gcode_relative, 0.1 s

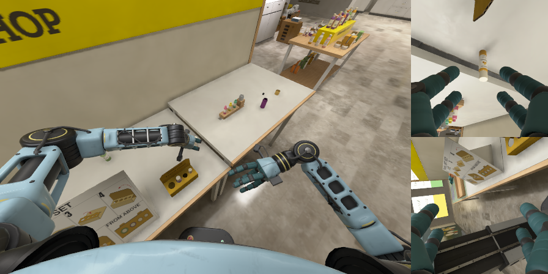R 294 -93 1086, -33 85 -41, 15 -38 -91, 99, tips 19 -58 131, 19 58 131, -19 58 131, -19 -58 131. L 521 106 966, 46 -11 -88, 22 97 0, 48, tips 18 32 131, 19 -32 131, -19 -32 131, -19 32 131. Base. Camera 128 4 1542, 61 4 -79, 7 -100 0

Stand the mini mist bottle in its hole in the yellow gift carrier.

T1 G91 G1 X0.0 Y0.0 Z0.0 A0.0 B0.0 C0.0 S99.8
T2 G91 G1 X11.1 Y1.2 Z-7.1 A0.0 B-0.3 C-2.4 S48.0
